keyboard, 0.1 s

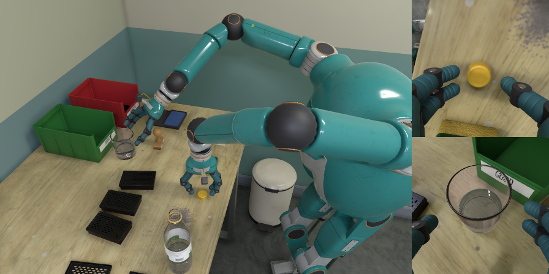R -263 692 880, -67 66 -33, -44 0 90, 97, tips 0 -58 146, 12 57 147, -12 57 147. L -19 748 658, 0 100 0, -100 0 -9, 46, tips 0 32 145, 12 -31 147, -12 -31 147. Camera 778, -1 63 78, 100 1 0

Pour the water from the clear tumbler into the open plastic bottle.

R> a8 f9 s5 x6 thumb 0 2 0 index 0 -2 0 middle 0 -2 0 L> f3 x6 thumb 0 1 1 index 0 0 1 middle 0 0 1
